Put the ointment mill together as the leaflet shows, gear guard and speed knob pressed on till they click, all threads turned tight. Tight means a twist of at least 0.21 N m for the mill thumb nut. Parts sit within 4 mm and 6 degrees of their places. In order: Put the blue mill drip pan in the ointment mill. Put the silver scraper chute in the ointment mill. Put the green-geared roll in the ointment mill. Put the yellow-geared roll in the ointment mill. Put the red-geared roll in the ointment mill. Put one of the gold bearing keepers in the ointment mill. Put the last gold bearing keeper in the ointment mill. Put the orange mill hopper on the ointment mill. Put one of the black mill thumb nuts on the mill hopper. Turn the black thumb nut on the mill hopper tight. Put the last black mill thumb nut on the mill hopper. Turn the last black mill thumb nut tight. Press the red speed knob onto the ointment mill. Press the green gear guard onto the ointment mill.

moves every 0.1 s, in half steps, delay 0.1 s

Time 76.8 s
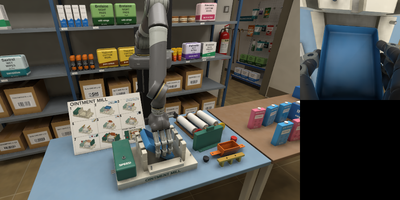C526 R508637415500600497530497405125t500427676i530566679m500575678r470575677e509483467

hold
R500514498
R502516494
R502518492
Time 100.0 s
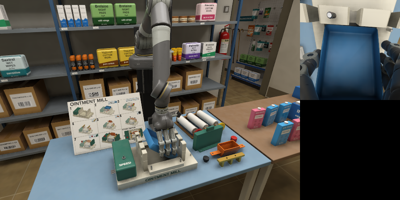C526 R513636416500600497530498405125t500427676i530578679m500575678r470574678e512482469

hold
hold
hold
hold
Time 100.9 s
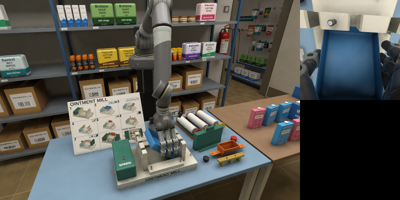C526 R514637417500600497530497405125t500427676i530578679m500575678r470575678e513483468

R494508498
R492508498
R494508498
R496508498
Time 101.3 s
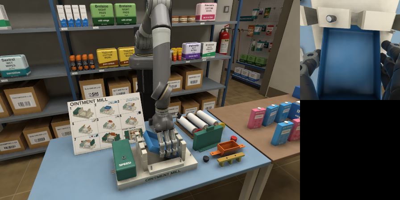C526 R512639416500600498530498405125t500427676i530578679m500575678r470575678e511484467

R498510500
R500512500
R500512500
R500512500
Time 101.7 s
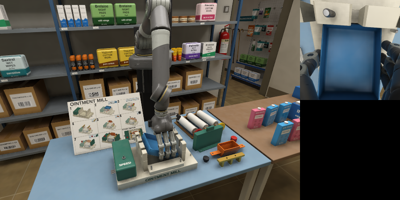C526 R512641416500600498530498405125t500427676i530578679m500575677r470575678e511486466

R500512500
R500512500
R500512500
R500512500
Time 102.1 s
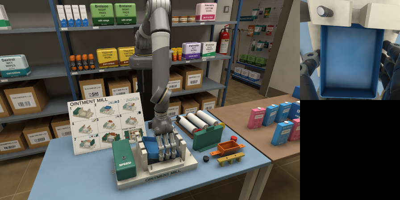C526 R512643416500600498530498405125t500427676i530578679m500575677r470575678e511488465

R500512500
R498510500
R500500500500500500500
hold
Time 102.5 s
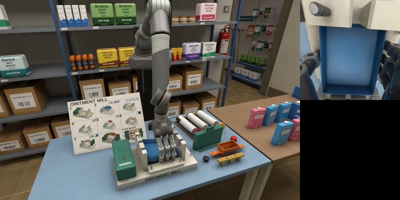C526 R512645416500600499531499405125t500427676i530578679m500576677r470575678e511489465

hold
hold
hold
hold
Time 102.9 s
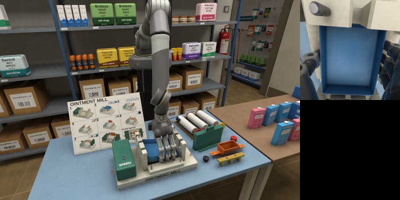C526 R512645416501600499531499405125t500427676i530579679m500576677r470575678e511489465

Rt500514502i500501500m500490502
Rt500507501m500495501r500495501
R500502500498502502500t500499500i500499500m500501500r500501500
Rt500498500i500501500m500502500r500502500
R500500500t500497500i500503500m500503500r500503500
R500496500498500500500t500496500i500505500m500503500r500503500
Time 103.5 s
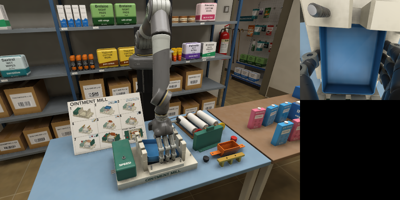C526 R512645416500600499530499405130t500425676i530580679m500578677r470578678e512489465

R498492500t500493500i500504500m500504500r500504500
R494484498498502500500t500493500i500501499
R488478496498504500500i500499499m500501501
R478474494i500498499
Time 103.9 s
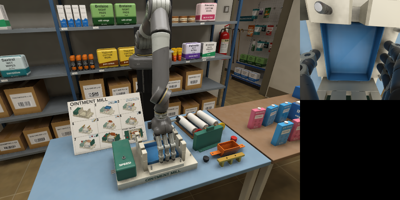C526 R510642416500600497529497404141t500418676i530583679m500582677r470582678e511486466

R472470492
R474472490
R480478492
R488488494
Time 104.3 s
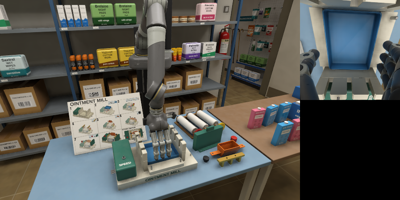C526 R505636414500600497529497404141t500417676i530581678m500582678r470582678e507482467

R496496498
hold
hold
R500478510t500491500i500508500m500508500r500508500
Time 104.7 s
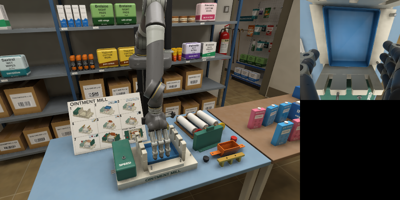C526 R504635414500600497529497404141t500417676i530581678m500582678r470582678e507482468

R498458524500498498500t500492500
R498452556t500493500i500507500m500506500r500506500
R496460588502496498500i500502500m500502500r500502500
R498466608504496496500t500499500
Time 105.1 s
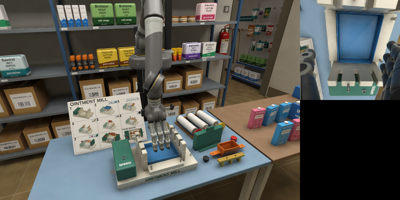C526 R504626426501600497531497405152t500407676i530591678m500591678r470590678e504470475

R498472616504496496500
R498476618504496496500
R502478620504496496500
R512488618504496496500
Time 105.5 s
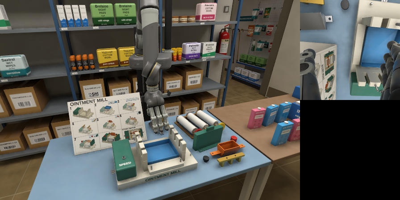C526 R504620452504600498533497406152t500408676i530591678m500591678r470591678e499458485

R520504616504496496500
R522530608504496496500
R518554594504496496500
R504570572504496496500
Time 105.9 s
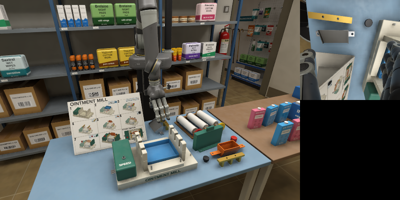C526 R509626476507600500536498407152t500408676i530590678m500591678r470591678e496459483

R492572548502496496500
R486560528
R484544516500498498500
R490524508
